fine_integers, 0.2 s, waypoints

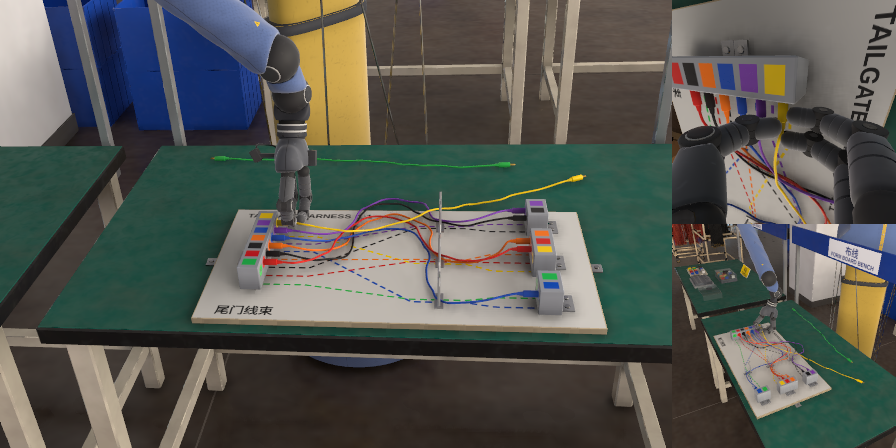R 507 -568 40, 24 -27 -93, -62 69 -36, 1, tips 0 -14 158, 15 12 159, -15 7 159. Base. Camera 1667 -1316 882, -68 51 -52, 62 78 -6
50698,-56826,4036,-10644,27669,-5234,124,0,-1406,15819,1517,1202,15874,-1517,734,15857,0,0,0

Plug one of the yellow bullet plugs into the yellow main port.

50546,-56850,4040,-10657,27675,-5224,2693,0,-2644,15875,1517,2305,16017,-1517,2475,15983,0,0,0
